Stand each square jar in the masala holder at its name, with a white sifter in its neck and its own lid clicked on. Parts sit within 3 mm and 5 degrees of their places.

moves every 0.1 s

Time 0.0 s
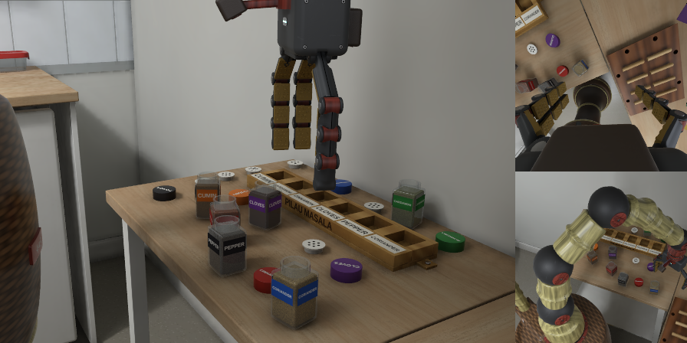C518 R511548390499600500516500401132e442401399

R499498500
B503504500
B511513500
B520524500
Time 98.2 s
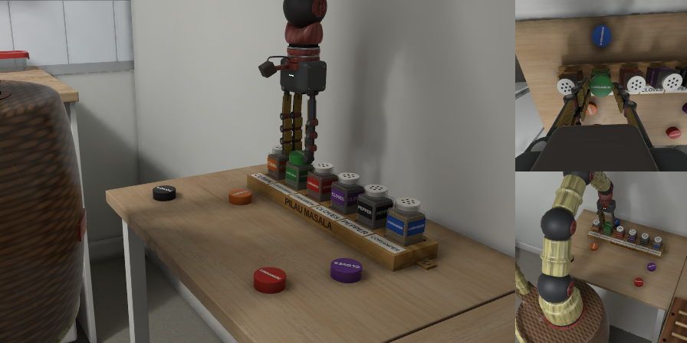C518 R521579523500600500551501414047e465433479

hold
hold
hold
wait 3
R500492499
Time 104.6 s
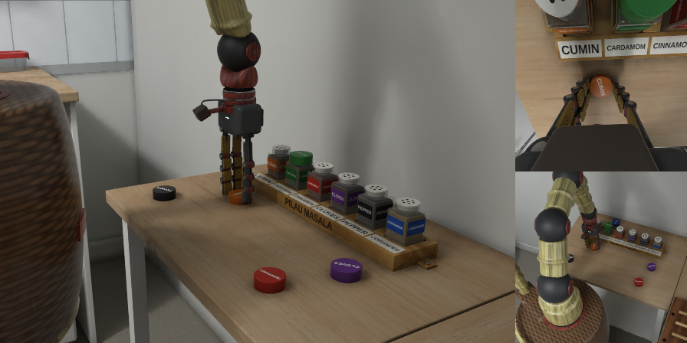C518 R491599518500600500551500414047e457436484

hold
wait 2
R499492499
R499483499
R501471501
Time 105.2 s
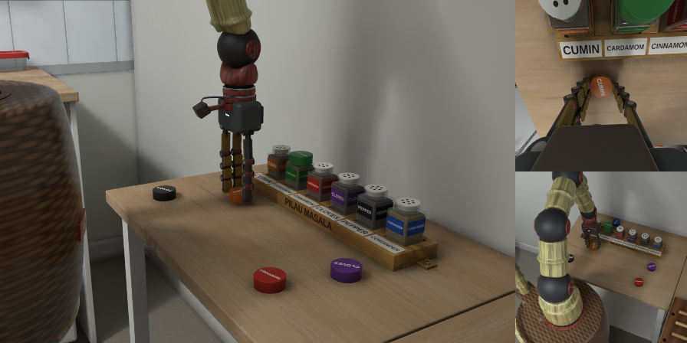C518 R491597518500600500551500414047e456434484

R502463502
R505456505
R509454509
R516458516
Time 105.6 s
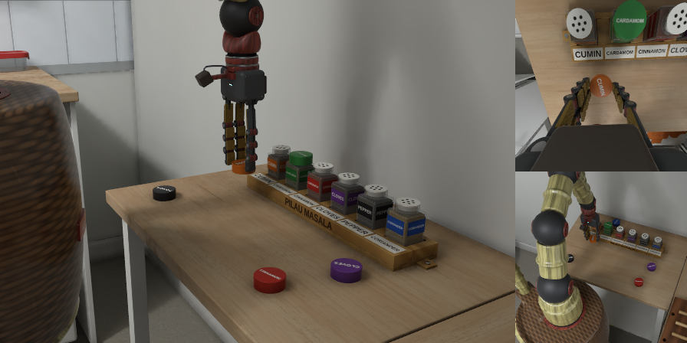C518 R493581520500600500551500414047e452424479

R523465523
R529478529
R532488532
R530497530
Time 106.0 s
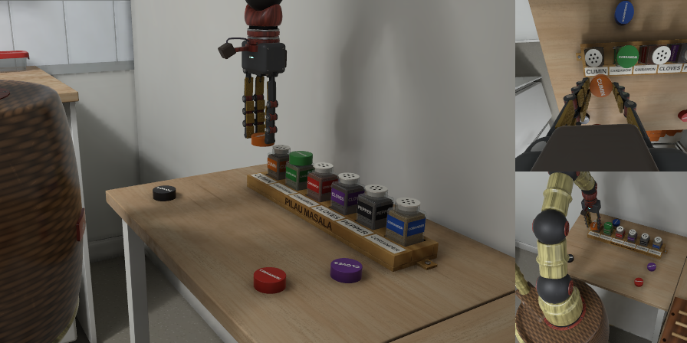C518 R504572531499600500551500414047e454425482

R525500525
R516504516
R509505509
R503503503
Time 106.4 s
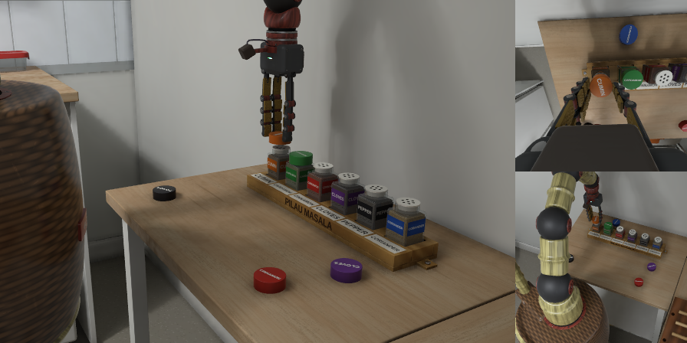C518 R512574539499600500551500414047e458431486

hold
R499498499
hold
hold
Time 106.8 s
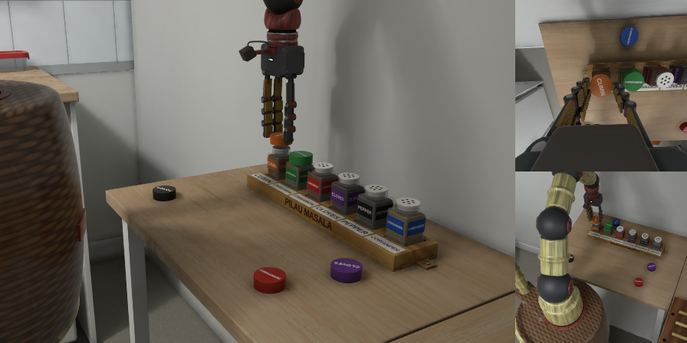C518 R512574539500600500551500414047e458431486

R499501499
R499503499
R499504498
R500504499
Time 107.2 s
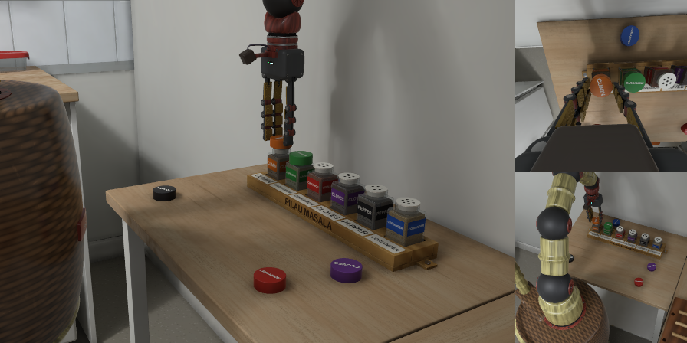C518 R512576539500600500551500414047e458432486

R500505499
R499506499
R499506499
R499504499
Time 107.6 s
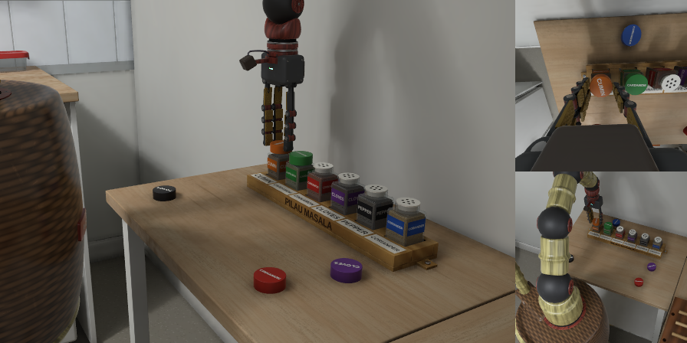C518 R512579540500600500551500414047e459434487

R499502499
hold
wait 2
R499498499500500500510
hold
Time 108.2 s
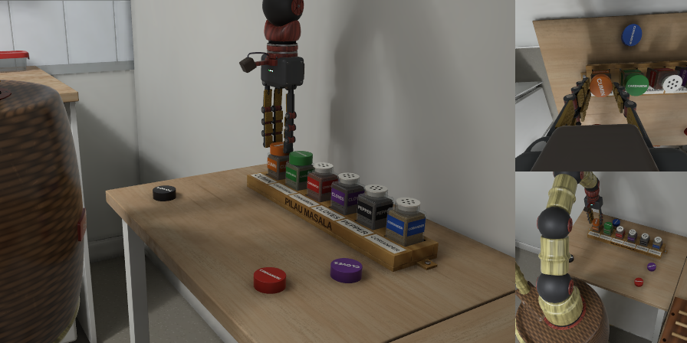C518 R512579540500600500551500414047e459435487

hold
hold
hold
hold
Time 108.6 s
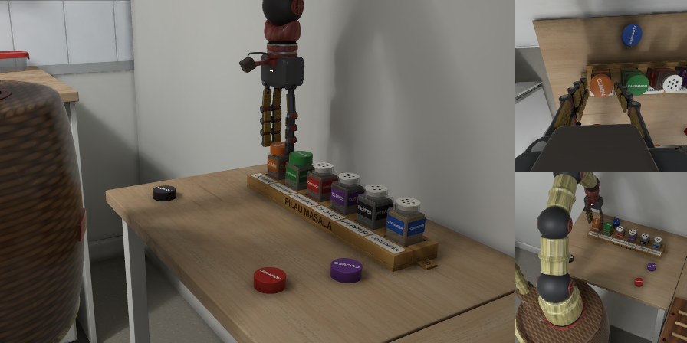C518 R512579540500600500551500414057e459435487

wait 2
R499492499
R499486499
R500485499
R499490499
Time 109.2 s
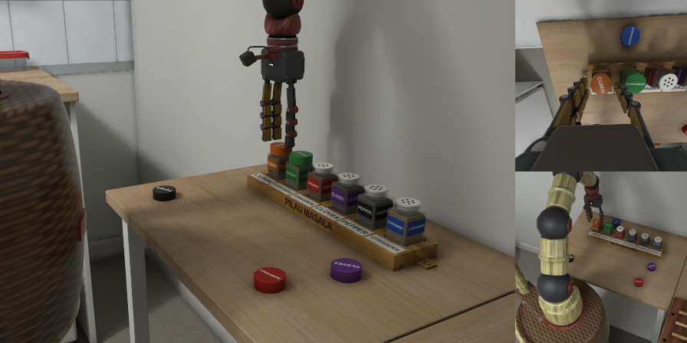C518 R512576540500600500551500414057e459433486

hold
hold
hold
R499498498500500500465
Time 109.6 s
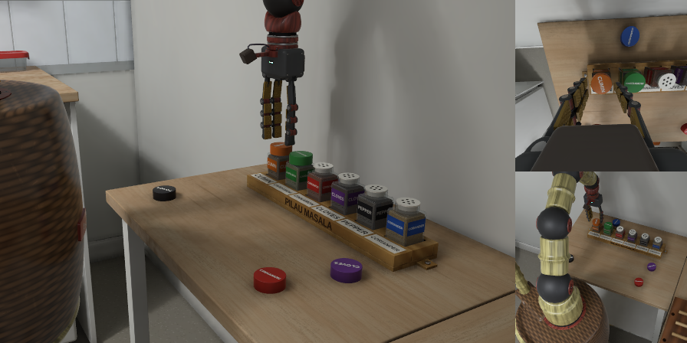C518 R512575540500600500551500414057e458432486

hold
hold
hold
hold
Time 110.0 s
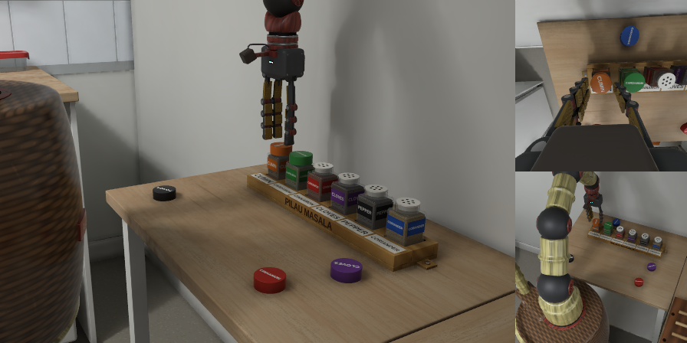C518 R512575540500600500551500414048e458432486

hold
hold
hold
hold
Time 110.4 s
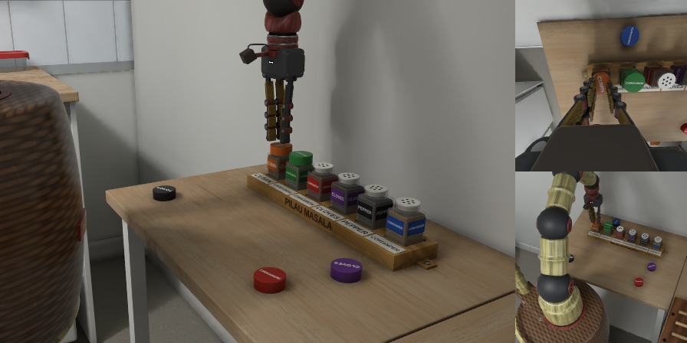C518 R512575540500600500551500414022e458432486

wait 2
R499502499
R499506499
R499510499
R500509499
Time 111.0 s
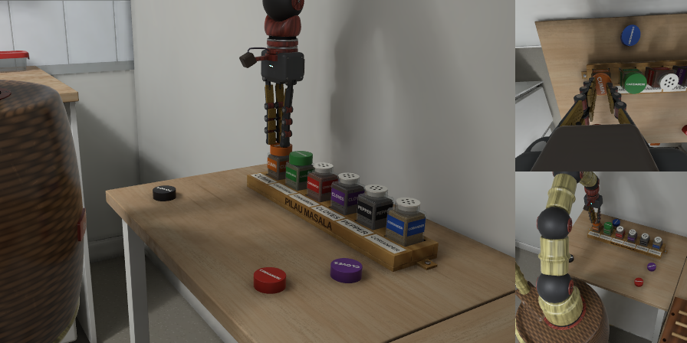C518 R512577540500600500551500414022e459434487

R499512499
R499515499
R499515499
hold
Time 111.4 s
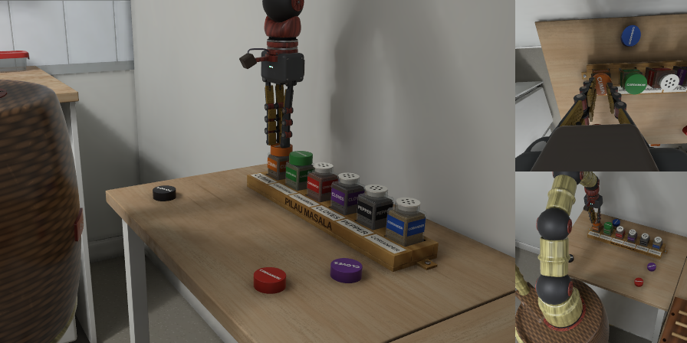C518 R512578540500600500551500414022e460435488

hold
R499503499
R498490498
R496472498
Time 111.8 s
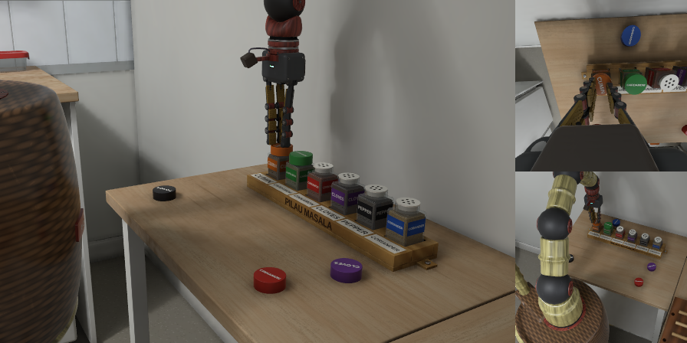C518 R512577540499600499551500414022e459435487

R490456495501500499540
R472463490
R455484485
R447508484
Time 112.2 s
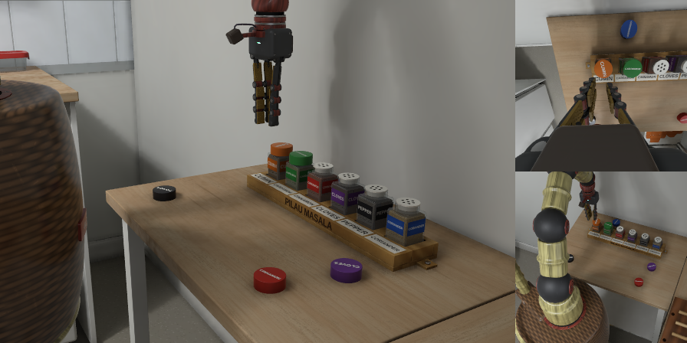C518 R503566537500600501551500414022e451422482

R449519487
R449526486
R449525486
R448524484
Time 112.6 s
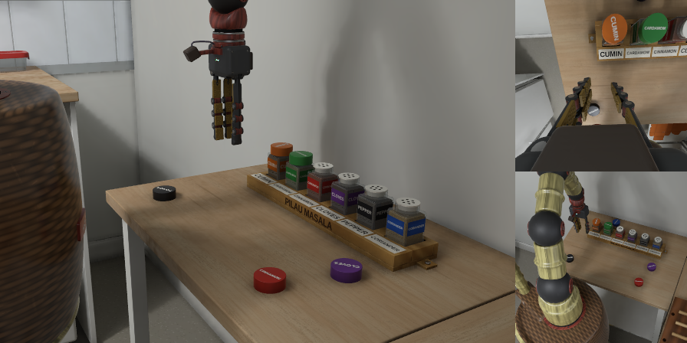C518 R483575532500600500551500414046e443421483

R448523484
R448524485
R450523486
R455522487
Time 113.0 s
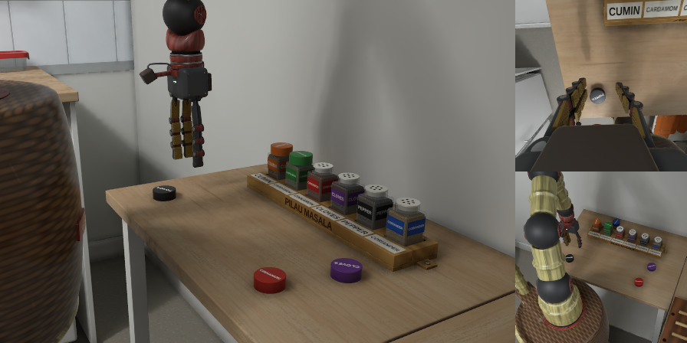C518 R462585526501600500551500414062e436422487

R462519489
R474515492
R484511494
R493505496
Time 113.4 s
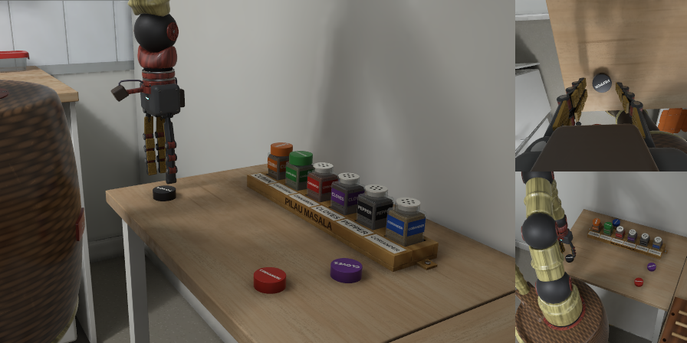C518 R451592523501600500551500414062e432425490

R497501498
hold
hold
R500506498
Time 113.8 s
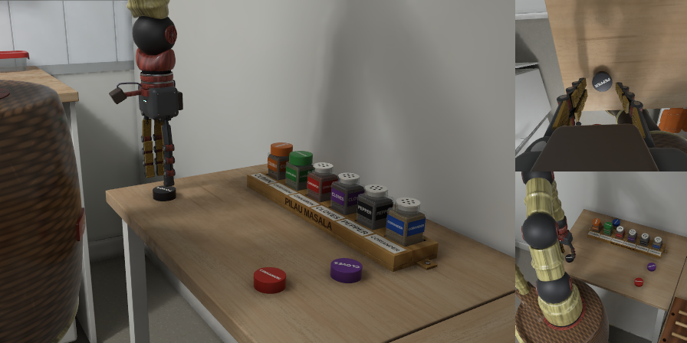C518 R451592523500600500551500414062e432426490

R501513497
R501516497
R501512499501500500481
R499507499
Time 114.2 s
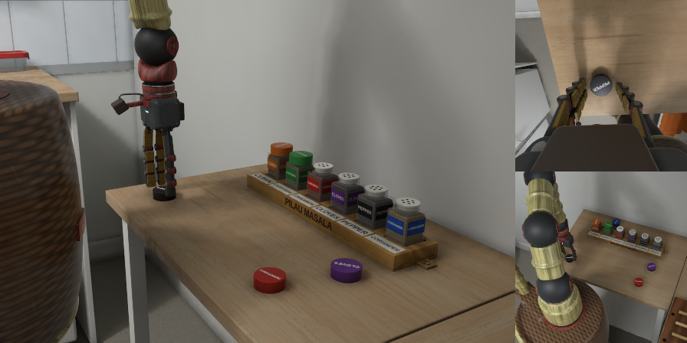C518 R451598523500600500551500414062e434430492

hold
hold
hold
hold
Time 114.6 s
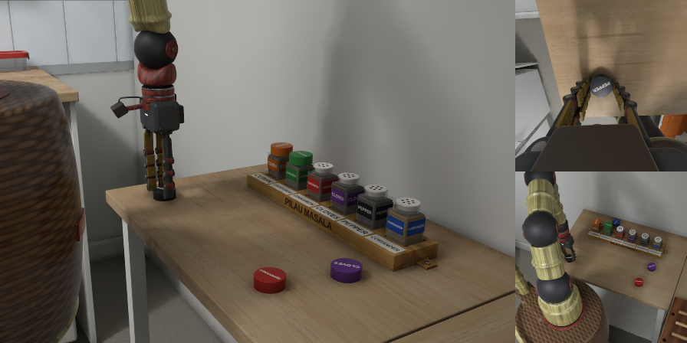C518 R451599522500600500551500414047e434431493

R500499499
hold
hold
hold
R501491498
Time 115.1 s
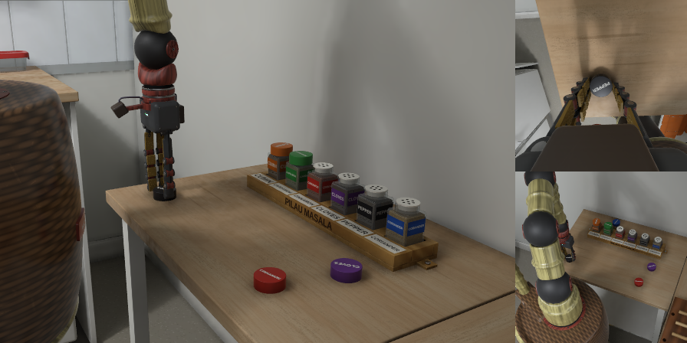C518 R451599522500600500551500414047e434431493

R504483497
R514474493
R525471486
R538473480
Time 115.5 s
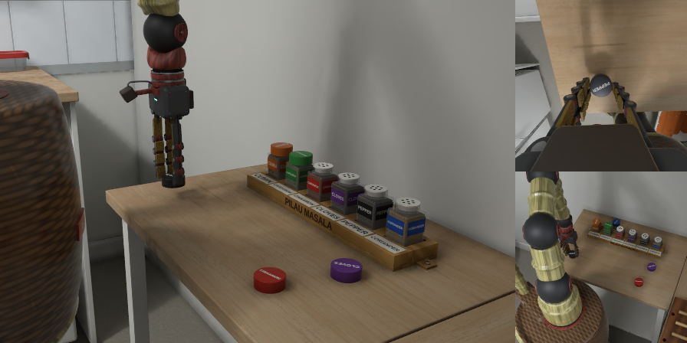C518 R458590519500600501551501414047e436424487

R547479476
R551485474
R552487474499500499500
R552486474
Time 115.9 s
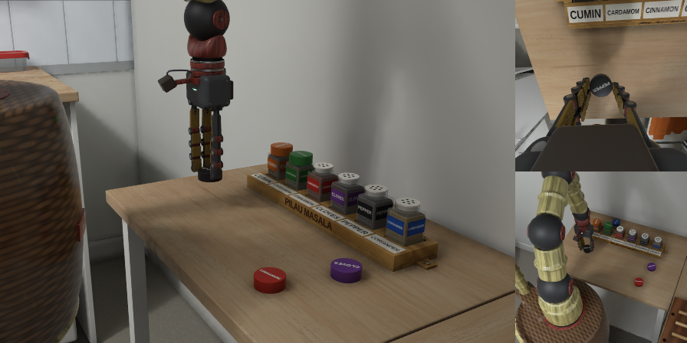C518 R478584509499600501551501414047e445421477

R552486474
R551486473
R552487474
R552487474
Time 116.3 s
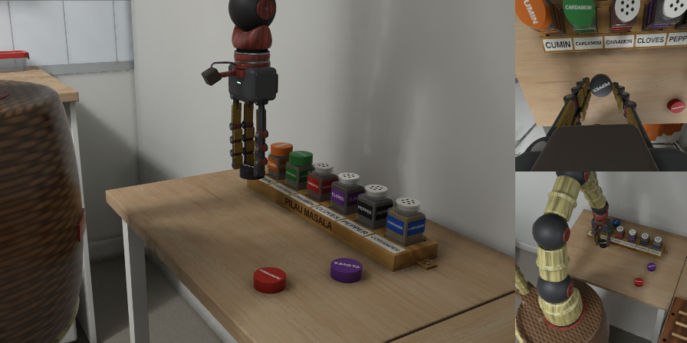C518 R499579499499600501551501414047e455420468

R553487474
R552487474
R552486474499500499500
R551486474
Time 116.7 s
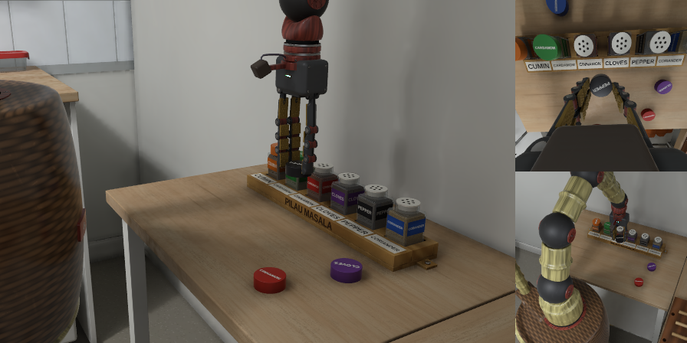C518 R520574489499600501551501414047e463421460

R552486474
R551487473
R551488474
R545493477
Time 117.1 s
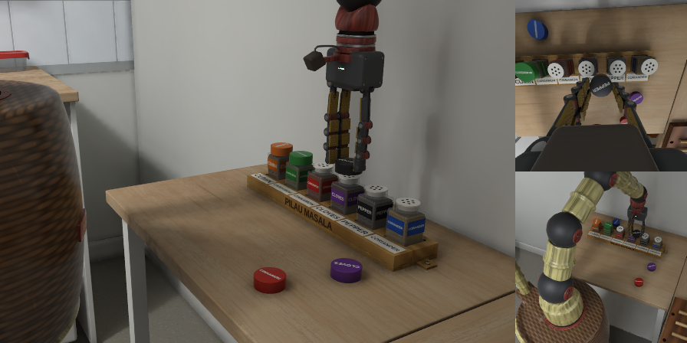C518 R541570479499600501551501414047e472424454

R538499481
R524507487
R511510493
R502508497
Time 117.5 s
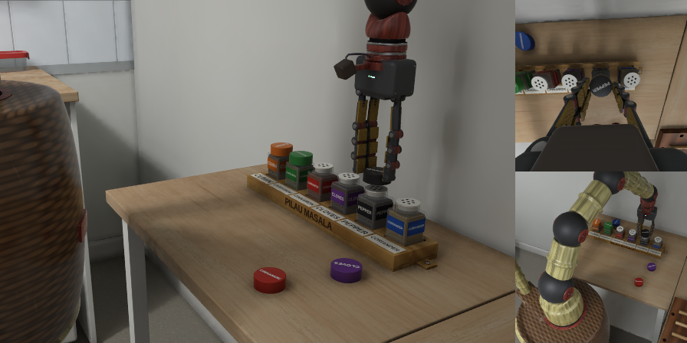C518 R550573475499600500551501414047e478430451

hold
hold
hold
hold
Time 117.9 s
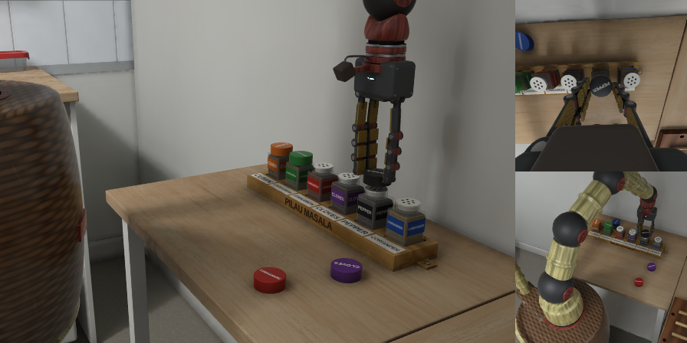C518 R550573475500600500551500414047e478430451

R499501499
R499504500
R499505500
R499505500
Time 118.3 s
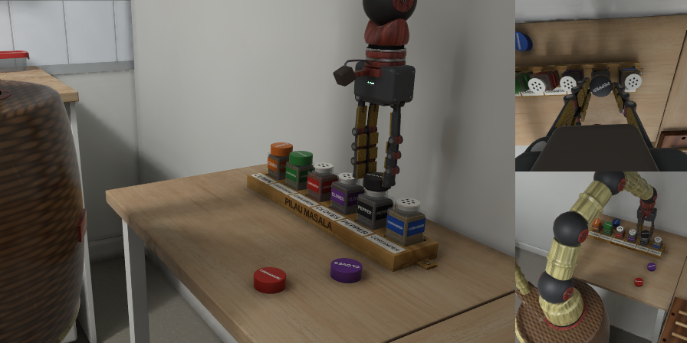C518 R550575475500600500551500414047e479431451

R499505499
R498507499
R499506499
R499505499
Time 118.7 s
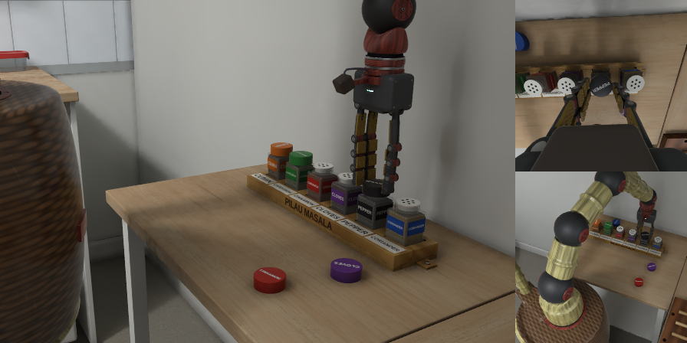C518 R550579475500600500551500414047e480433452

hold
hold
hold
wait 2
R499498499500500500510
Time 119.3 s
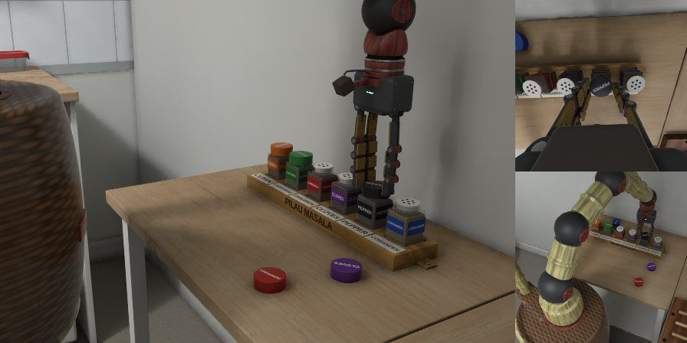C518 R550579475500600500551500414047e480434452

hold
hold
hold
hold
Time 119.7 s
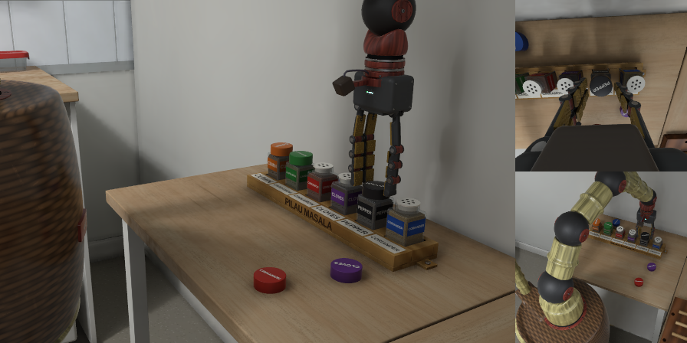C518 R550579475500600500551500414057e480434452

hold
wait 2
R499493499
R500488499
R500487500
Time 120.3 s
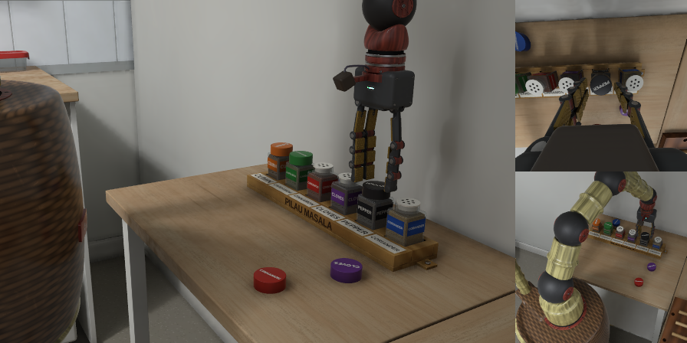C518 R550576475500600500551500414057e480433452

R499491499
R499495499
R500497499
hold
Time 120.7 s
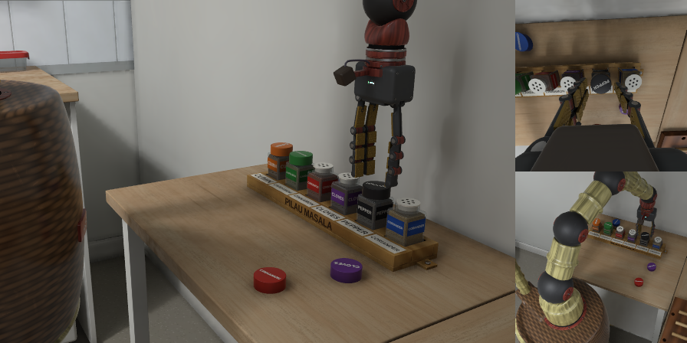C518 R550575475500600500551500414057e479431452

R499499499500500500465
hold
hold
R499498499
hold
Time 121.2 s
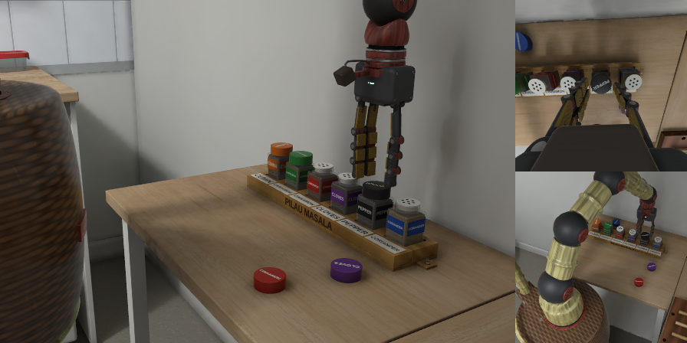C518 R550575475500600500551500414049e479432452

hold
hold
hold
hold
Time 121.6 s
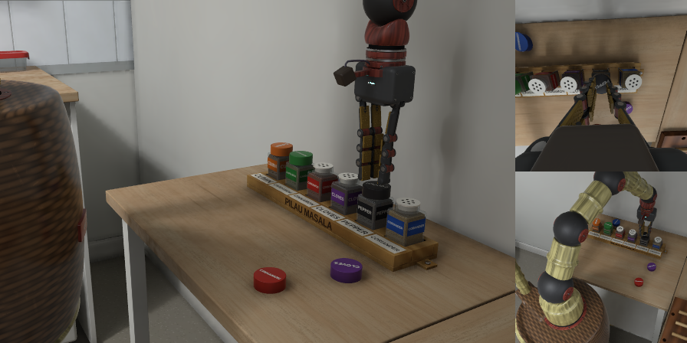C518 R550575475500600500551500414022e479432452

hold
R499499499
R499502499
R499506499
R499509499
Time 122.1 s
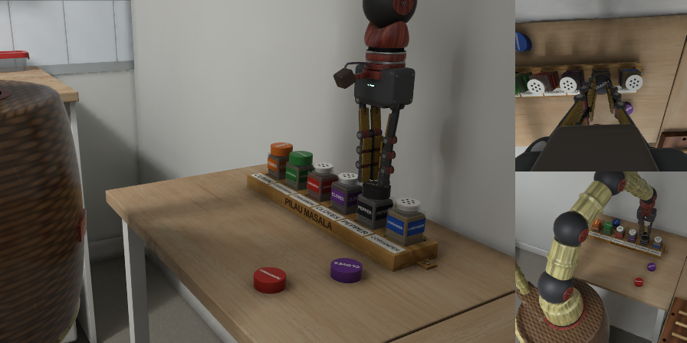C518 R550577475500600500551500414022e480433452

R499510499
R499512499
R499515499
hold
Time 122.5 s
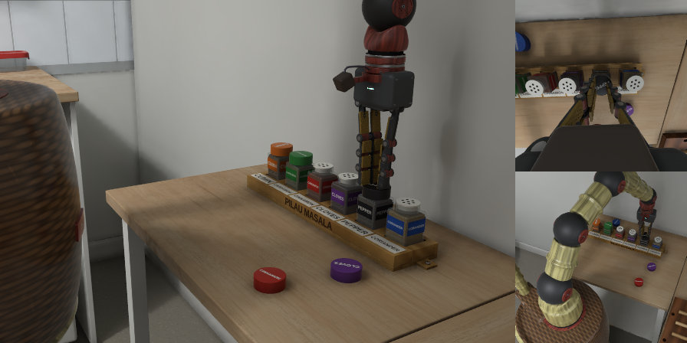C518 R550578475500600500551500414022e481434452

R499515499
hold
hold
R499503499
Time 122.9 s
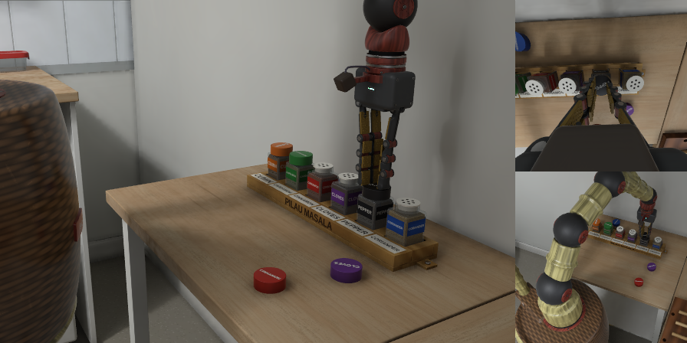C518 R550578475499600500551501414022e481435452

R498491498
R497472497
R491456493500500499540
R478462480
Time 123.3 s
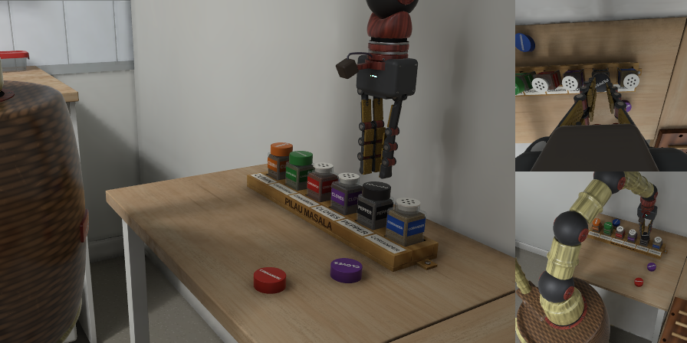C518 R550570475500600500551500414022e477427451

R464484468
R459508462
R462519463
R462526464
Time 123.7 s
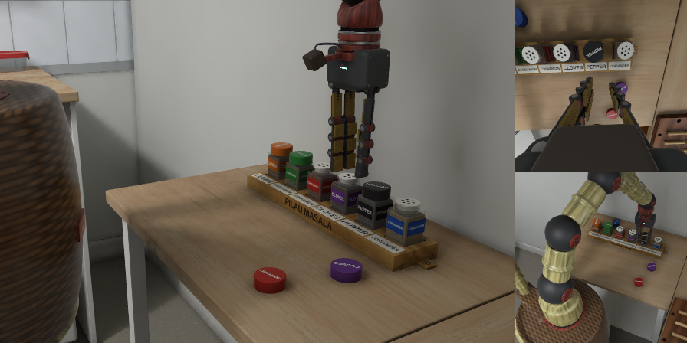C518 R535569462500600500551500414038e470420444

R461525464
R460524464
R460523463
R460524463
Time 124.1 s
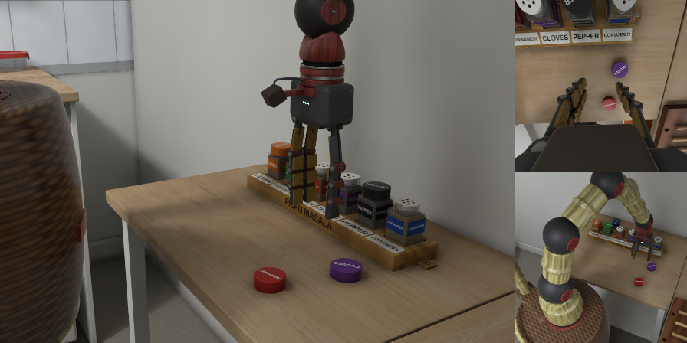C518 R520580448500600500551500414062e468420438

R461524464
R465522468
R471519473
R480515481
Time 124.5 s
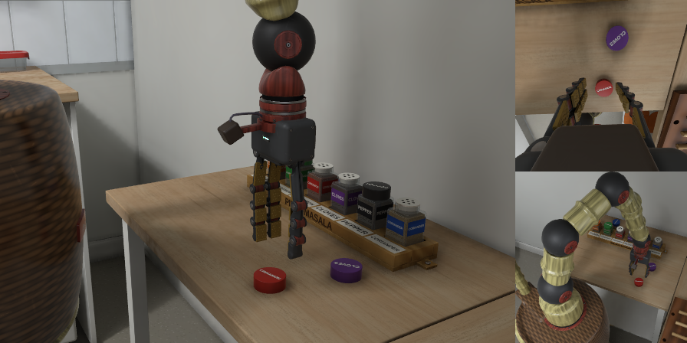C518 R506589435500600500551500414062e468422431

R488511489
R495505495
hold
hold
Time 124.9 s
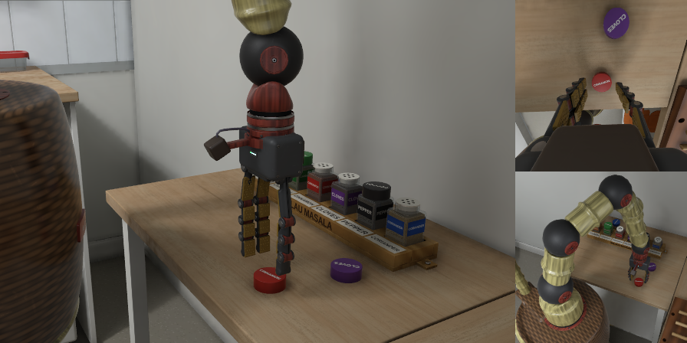C518 R503592432500600500551500414062e469424429

hold
R499507499
R500514498
R499517498
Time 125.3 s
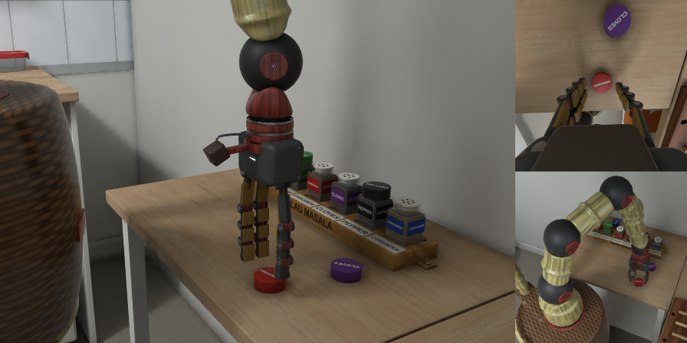C518 R503595432499600500551500414062e471427430

R501512498500500499481
R499507499
hold
hold
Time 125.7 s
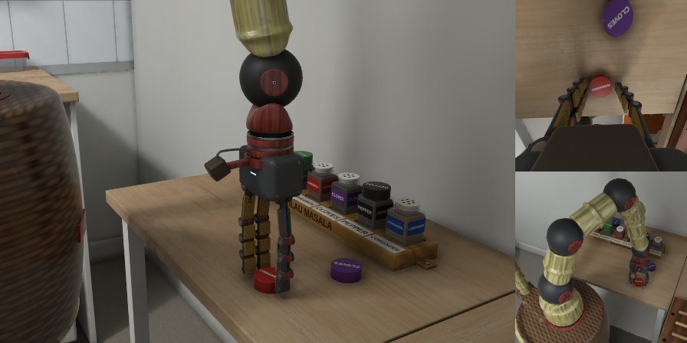C518 R503599432500600500551500414056e473430430

hold
hold
hold
hold
R500492501
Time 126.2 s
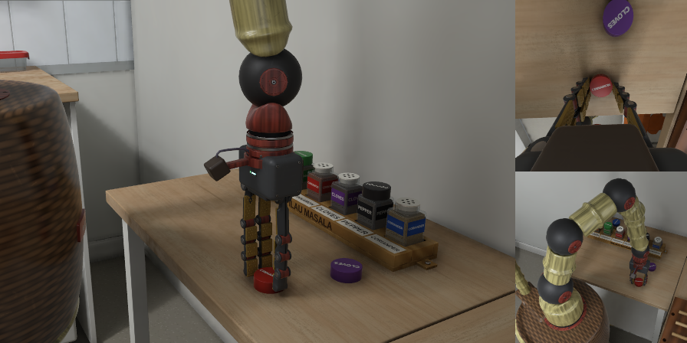C518 R503599432500600500551500414047e473430430

R501483504
R504474513
R507470523
R512472536
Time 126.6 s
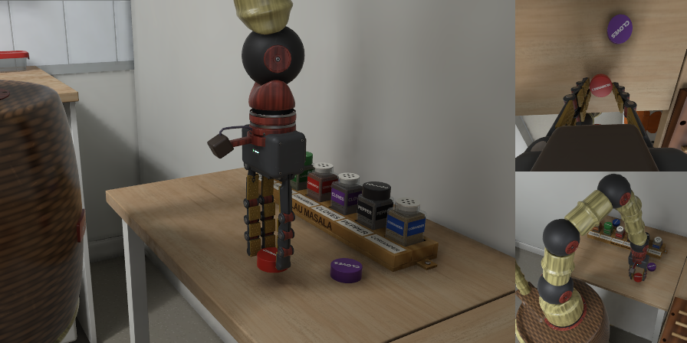C518 R505591436501600500551499414047e469424433

R516477545
R518481550
R518483551
R518483550
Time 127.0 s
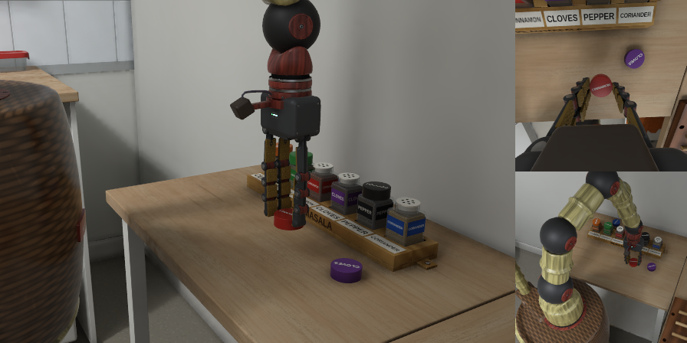C518 R512583456500600499551499414047e466420443

R517484550
R517483550
R517483550
R517483550
